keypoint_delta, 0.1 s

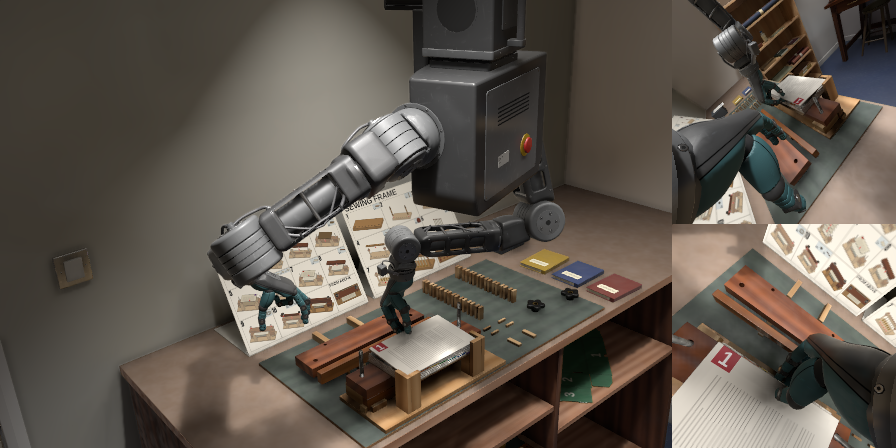R 110 932 1522, 33 84 -43, -52 54 67, 6, tips 14 38 124, 24 58 127, 6 59 127, -10 43 56. L -178 859 1470, 0 100 0, -95 0 -30, 86, tips 15 4 124, 24 -97 125, 6 -97 125, -10 -40 66. Base. Camera 1059, -2 39 92, 100 6 0

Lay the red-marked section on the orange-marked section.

R512493486493511508468521540t501487500i501515499m500512498r500498504 L500500500t500500500i500500500m499500500r500500500 B500500500
